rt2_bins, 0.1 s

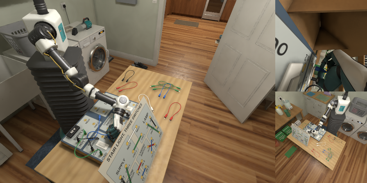R 382 -649 74, -75 -47 -47, 49 -87 8, 1, tips 18 35 107, 19 56 108, 7 45 62, -10 43 56, -22 42 50. Base. Camera 485 -1098 830, 9 73 -67, 100 -9 3

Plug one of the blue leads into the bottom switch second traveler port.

0 128 128 128 128 128 128 255 128 128 128 128 128 128 128 128 128 128 128 128 128 128 128 128 128 128
